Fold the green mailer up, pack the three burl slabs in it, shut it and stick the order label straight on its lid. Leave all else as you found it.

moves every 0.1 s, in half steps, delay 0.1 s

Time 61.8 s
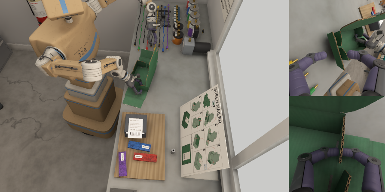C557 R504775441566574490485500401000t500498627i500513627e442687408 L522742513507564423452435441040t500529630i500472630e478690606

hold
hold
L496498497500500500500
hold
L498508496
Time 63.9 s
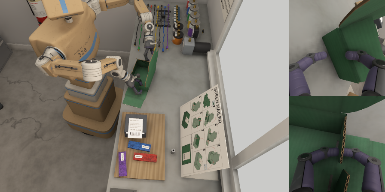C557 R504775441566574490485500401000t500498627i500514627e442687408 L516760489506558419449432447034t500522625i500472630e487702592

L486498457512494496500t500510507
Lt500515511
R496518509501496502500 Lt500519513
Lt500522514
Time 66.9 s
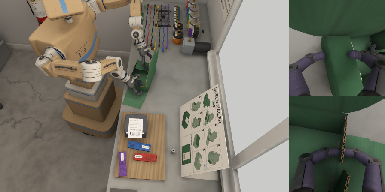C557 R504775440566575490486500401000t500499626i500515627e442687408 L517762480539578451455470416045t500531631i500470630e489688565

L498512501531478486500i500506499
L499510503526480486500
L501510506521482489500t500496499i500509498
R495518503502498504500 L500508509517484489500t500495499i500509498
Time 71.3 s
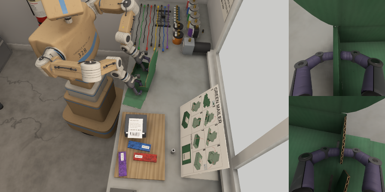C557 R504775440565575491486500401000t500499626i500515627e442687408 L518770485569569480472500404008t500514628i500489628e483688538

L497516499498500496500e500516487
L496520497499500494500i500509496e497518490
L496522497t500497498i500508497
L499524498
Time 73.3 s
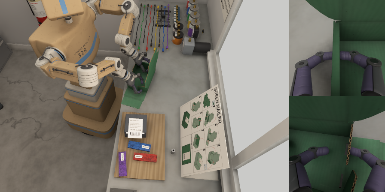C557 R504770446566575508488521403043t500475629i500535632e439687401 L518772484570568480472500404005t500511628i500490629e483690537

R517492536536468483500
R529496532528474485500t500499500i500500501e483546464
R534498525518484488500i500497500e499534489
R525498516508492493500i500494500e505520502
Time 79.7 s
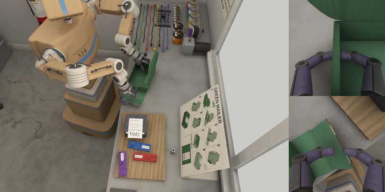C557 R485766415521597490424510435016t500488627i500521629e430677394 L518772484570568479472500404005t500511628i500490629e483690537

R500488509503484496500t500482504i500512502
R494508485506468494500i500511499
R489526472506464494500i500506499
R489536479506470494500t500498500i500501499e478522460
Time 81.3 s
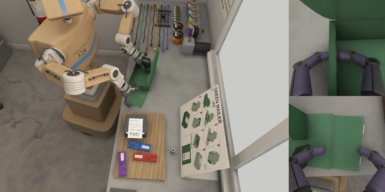C557 R491771425536593502473512405071t500469630i500557636e431680392 L519772485570568480472500404008t500509627i500484631e484690538

R508470536466514505500i500464494
R505470534479510502500t500504499i500462493
R501484527t500503499i500461492
R502494520502500499500i500460492
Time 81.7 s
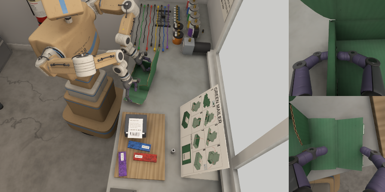C557 R492766428532593481466493406066t500474630i500557636e437675408 L519772485571568480472500404008t500508626i500484631e484690537

Rt500502499
R498498501500500500500t500502499i500461492 L498498501500500500500
Ri500460492
Rt500502500i500463492
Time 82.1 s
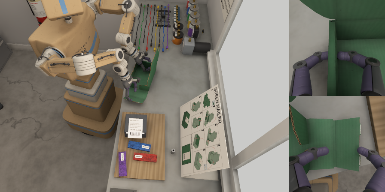C557 R491766426531593479466490407052t500476629i500545635e437674408 L519772486569570481472501404007t500508626i500485631e484689539

hold
Rt500502500i500469492
Rt500496501i500482495 L494500494
R502502517i500479494
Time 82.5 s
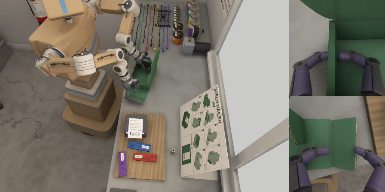C557 R491766425532592479466490407049t500478629i500543635e437674407 L519772486570568480472501404007t500508626i500485632e484690538

R505502529506500499500i500476492 L492506489497500495500
R507500546510500497500t500500501i500482498 L489514483495500491500
R509492550516496496500t500505499i500479498 L488516482494500494500
R511480542523492492500t500510496i500467495 L489516483
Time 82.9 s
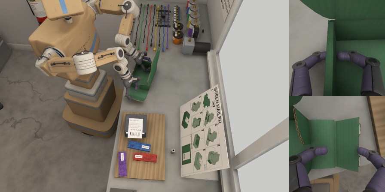C557 R492764430533593482466494406062t500475630i500554635e437674409 L519772485572566480473501404011t500508626i500481632e483691536

R513474532533488489500t500514493i500454488
R511486521527492492500t500510495 L492512489i500519492
R507502508516496496500t500489505i500487499 L492512489496502497500
Rt500486506 Li500512494
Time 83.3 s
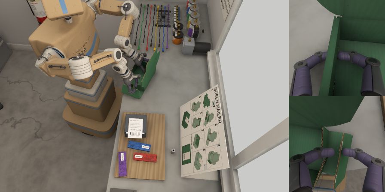C557 R494761434537593496471508405011t500487624i500515626e434674402 L518774484572566480473501404006t500509627i500487631e483692535

Rt500487506i500512505 Li500511495
Rt500495501i500509503 Lt500498499
R496498502i500506501
Ri500504501
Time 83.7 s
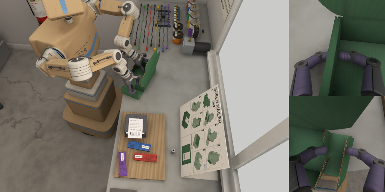C557 R495761434538592498471510405038t500473631i500528631e433674400 L518774484572566480472501404006t500510627i500487631e483692535

hold
L498498501500500500500
Ri500499500
Ri500498500 L498498501
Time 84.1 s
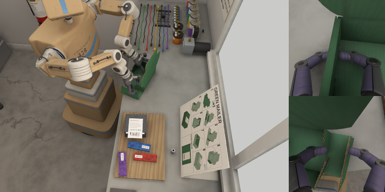C557 R494761434538592498471510405042t500472630i500531632e433674400 L518774484572567480472501404006t500510627i500488631e483691535

Ri500497499 Li500510496
Lt500497498
R498496501i500496499
R501484497512494496500i500496499 L497500504496500497500
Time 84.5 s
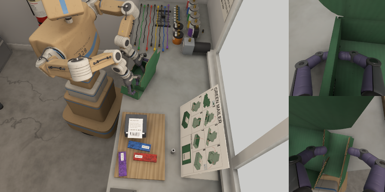C557 R494761434538592498471510405041t500472630i500529631e433674400 L518774484572566480472501404006t500510627i500488631e483691535

R503472494524488494500 L498502505
R511464499534486491500i500497499 L497502504496500497500
R517458511539484488500
R520458521537484489500
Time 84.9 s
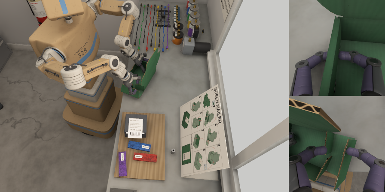C557 R496755434542589518480528406038t500472631i500527630e427675390 L518773484572566479472500404006t500511627i500489631e483692536

R521460527533486489500i500499500
R522466536530488488500t500503499i500496499
R521472543527488488500t500505498i500494498
R518486547525488487500t500505500i500496501
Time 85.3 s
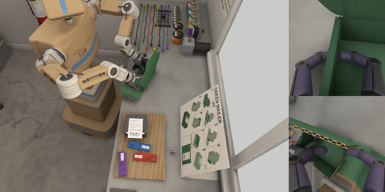C557 R501748440546578541492550414034t500474630i500525630e422681383 L518773484572566479472500404006t500511627i500489631e483692536

R518500550518490483500t500508500i500492501
R516524542502498483500t500501500i500498500
R513538532484506483500t500504498i500491496 Lt500496498i500508496
R505530518483508489500t500502500i500496500 L497502504
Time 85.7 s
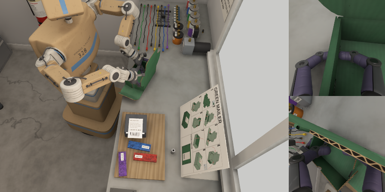C557 R505751449554570547501555416022t500479629i500518629e426687383 L518773484572566479472500404006t500511627i500489631e483692536

Ri500497502
Rt500503502
R498498501t500499500i500500501
R496496502t500503498i500494497
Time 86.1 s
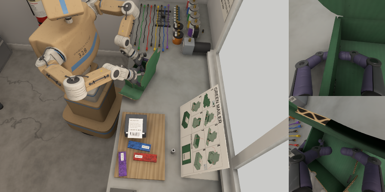C557 R506753450556571543501551414015t500483630i500515631e427687384 L518773484572566479472500404006t500511627i500489631e483692536

R483480498497508506500t500499499i500498498 L496502502500500500500
R467460493491520514500t500493501i500508500 L498500501499500503500
R457452480484524517500t500487503i500516502e487430523 L498500501500498509500
R457458466481524519500t500489501i500516502 L498498501502496517500
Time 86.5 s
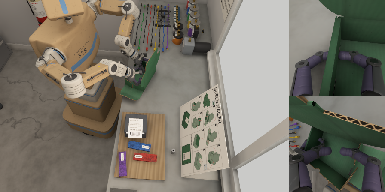C557 R501748448555575536491548413020t500479630i500516629e426683385 L518774484571568480473500404006t500511627i500488631e483691536

R464478447481516519500 L498498501504492516500
R473496433480508518500 L499498503501488511500
R476508422481502515500 L498498501500486504500
R478512421481500515500 L499498503500486500500e488496477
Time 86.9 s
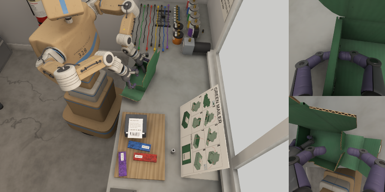C557 R495745436548585520477534409042t500470630i500529631e422673387 L518774484565574485479499402006t500511627i500488631e483690536

R481514422480498513500 L499498503499488498500
R482516428482498512500 L499498503499490494500t500495497i500508497e487496480
R486524444483500511500 L499500503499494489500t500496498i500506498
R488534461487500509500 L499502503499498485500t500495497i500507497
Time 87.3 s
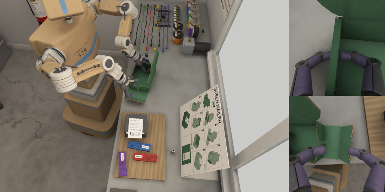C557 R490750419539592508475519405042t500470630i500529631e418672384 L518774484569572490487499401006t500511627i500489631e480690531

R495542482489502506500 L499504503499500485500
R497544495492502502500 L499506503497500486500
R499528503 L497510504
L497514504497500495500
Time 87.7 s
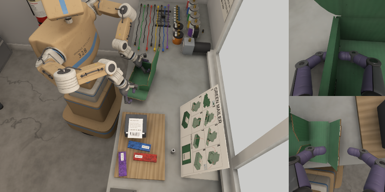C557 R490758416537593503474513404042t500470630i500529631e422675385 L518774484574566490487499401005t500510627i500488631e479691528

R499498503
Lt500498500i500511493
hold
hold
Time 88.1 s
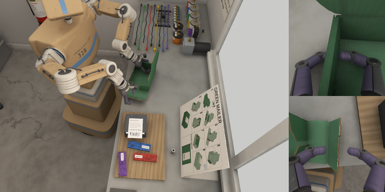C557 R490758416537593503474513404042t500470630i500529631e422676385 L518774484574567490487499401005t500510627i500489631e479691528

R507518508500498500500 L499510503503500494500
R513538516500496500500 L499510503505500493500
R511544521500496500500 L498510501507500492500
R509534525e525516516 L499510503507500492500
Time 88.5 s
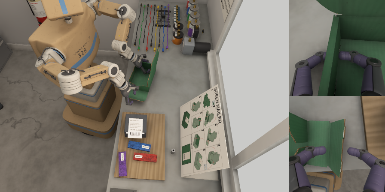C557 R492765418536593504476513404042t500470630i500529631e425679386 L518774484574566493487504401006t500511627i500489631e477692526

R507530526 L499510503507502492500
R507526526
R503516519 L499510503502500495500
R500504509
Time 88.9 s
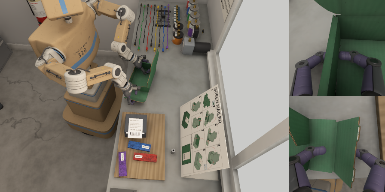C557 R493771423536593504476513404042t500470630i500529631e429682389 L518774484575566495487508401006t500511627i500489631e476692524

R499498503500498500500
hold
R498496501
R497498504
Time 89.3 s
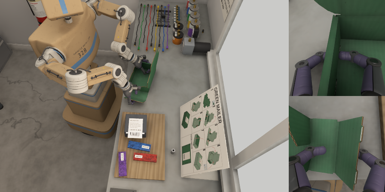C557 R493771423536593504477513404042t500470630i500529631e429682389 L518774484575566495487508401006t500511627i500489631e476692524

R501504511497502499500
R504512520494502501500
R507510526488504502500
R506502524482506505500
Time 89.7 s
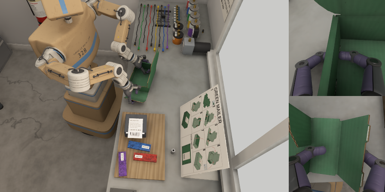C557 R494773425536593501476511404043t500470630i500529631e431682392 L518774484575566495487508401006t500511627i500489631e476692524

R507490521481508506500
R506480519482506505500i500498499
R505474518
R505472518501500497500
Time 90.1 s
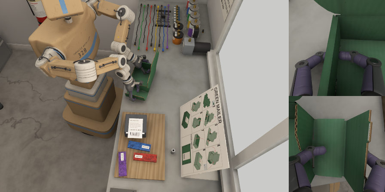C557 R495770428532594488471498404044t500470630i500532631e438680404 L518774485575566495487508401006t500511627i500489631e476692524

R505470518512496493500t500502500i500499500
R505470518519492492500t500504499i500495499
R502480512512494493500t500507498i500491497
Rt500507497i500487495
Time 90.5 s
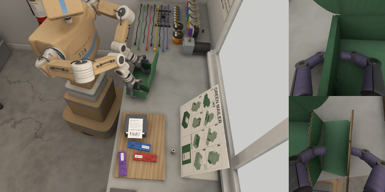C557 R496766431536593497474507404043t500473630i500533632e435678401 L518774485575566495487508401005t500511627i500489631e476692524

Rt500505498i500488496
Rt500502500i500491497
Rt500499501i500494498
Rt500497501i500496499
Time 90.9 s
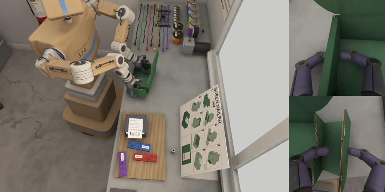C557 R496765431537593497475507404034t500479628i500530630e435678399 L518774485575566495487508401005t500511627i500489631e476692524

Rt500497501i500497499
R499498507504498500500t500497501i500498500
R499494510516494496500i500498500 L499512503
R498488513527490492500t500498501i500498500 L499516503
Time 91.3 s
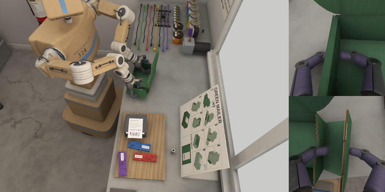C557 R496765431537593499475509403040t500476629i500532630e434678399 L518774485575566495487508401005t500511627i500489631e476692524

R502484520521492493500t500495501i500495500
R509484529
R512486535497500499500i500490499
R499498503500500500500i500486498 L500498504500500500500
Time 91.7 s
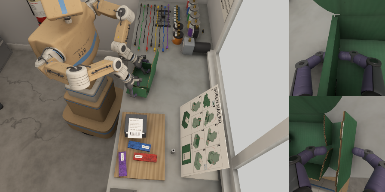C557 R497762434540591510479520404052t500471630i500540632e431680393 L518774485575566495487508401005t500511627i500489631e477692525

Ri500482498
Ri500482497
Ri500486497
Ri500486497
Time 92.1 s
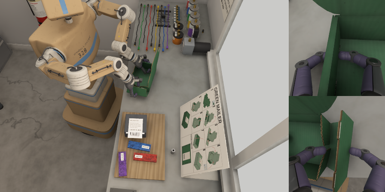C557 R497763433540591510479519404045t500470630i500532631e431679393 L519774485575567496487508401005t500510628i500489631e477692525

Ri500487497
L496500497
Ri500488497
Li500511494
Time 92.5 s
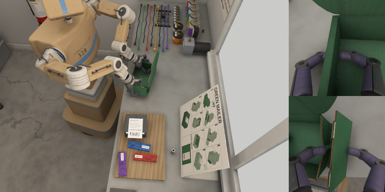C557 R497763433540591509479519404042t500470630i500529631e431679393 L519774485575566495487508401005t500510628i500488631e477692525

hold
hold
R507496535494502501500 L495510496499500494500
R516494559488506502500i500490498 L494516494500500491500
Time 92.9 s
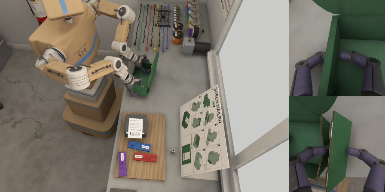C557 R497762434540591507478517404042t500470630i500529630e432678395 L519774485575566495487509401005t500510627i500488631e477692525

R520498566481506503500 L493518495
R518510558481506506500
R516522551483508507500i500489503
R509526538489506506500 L493518495499498494500
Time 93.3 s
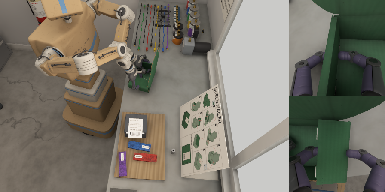C557 R501759442537593493474503404036t500470631i500522621e438675410 L519774485575565495486508401005t500510627i500488631e477692525

R496512500502500499500i500502512
R487494471518494495500t500500499i500507514
R480476447526492493500i500511515
R478458439531488490500t500499501i500520516
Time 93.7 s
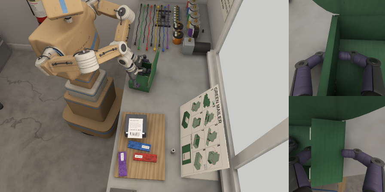C557 R500757440538593498475508404034t500469630i500520629e436675406 L519774485575565495486508401005t500510627i500488631e477693525

R481440444537484485500t500497503i500520511
R482430450542480482500t500497503i500510501
R483456452548476479500i500502496
R484488449554474478500i500498495
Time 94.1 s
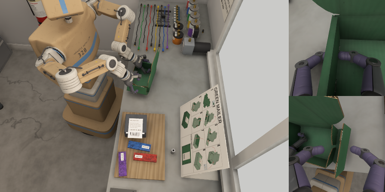C557 R497747431546585525488533406054t500466633i500536637e423676386 L519774485575565495486508401005t500510627i500488631e477692525

R486512444558474480500
R488518448553474480500
R493514465535484485500
hold
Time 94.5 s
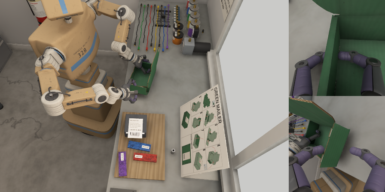C557 R494749421549562561511565425052t500466633i500534633e406693368 L519774485575565495486508401005t500510627i500488631e477692525

hold
hold
hold
R498498501
R502514504502498499500i500498500
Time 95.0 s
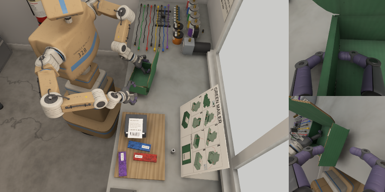C557 R494749421549560563512567427052t500466633i500534633e403696366 L519774485575565495486508401005t500510627i500488631e477692525

R507540508508494498500t500503500i500493499 L495516498
R510554515512494496500t500501500i500498500e522532506
R513548525510494497500t500503499i500495498e527528513
R515528535505496497500t500499499i500503499
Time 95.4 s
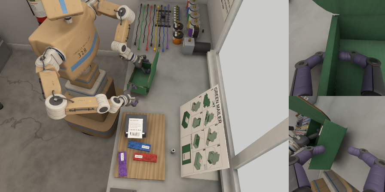C557 R496757422548555568516571431046t500467633i500530633e406701367 L519774485575565495486508401005t500510627i500488631e477692525

R515510544t500499499
R514498547t500498499
R513494545
R513496545498502501500
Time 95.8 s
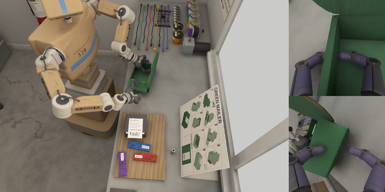C557 R499759431547554570517572433049t500467631i500533632e411703369 L519774485575565495486508401005t500510627i500488631e477692525

R512498543494504501500
R515498544488506499500
R516498542484508500500
R516502542478512501500t500500501
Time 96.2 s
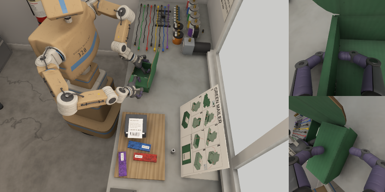C557 R503759439549557565515568429050t500466631i500533632e416702372 L519774485575565495486508401005t500510627i500488631e477692525

R515504540470516503500
R511504528473514501500
R506498515484508500500i500499500
L495516498
